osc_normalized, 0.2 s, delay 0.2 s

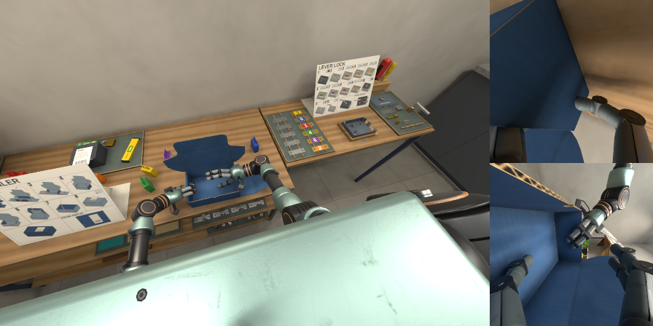R 458 35 78, 1 97 -22, -1 22 97, 115, tips 0 -67 145, 12 66 147, -12 66 147. L 485 159 37, 57 -55 -61, 38 83 -40, 16, tips 0 13 126, 12 -21 129, -12 -18 130. Base. Camera 113 -19 771, 50 -13 -86, -26 -97 0

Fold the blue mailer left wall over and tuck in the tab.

[0.000, 0.000, 0.000, 0.000, 0.000, 0.000, -1.00, 0.000, 0.000, 0.000, 0.000, 0.000, 0.000, 0.000, 0.000, 0.000, -0.002, -0.003, -0.012, 0.000, 0.000, 0.000, 0.80, 0.000, 0.000, 0.000, 0.000, 0.000, 0.000, 0.000, 0.000, 0.000, 0.000, 0.000, 0.000]
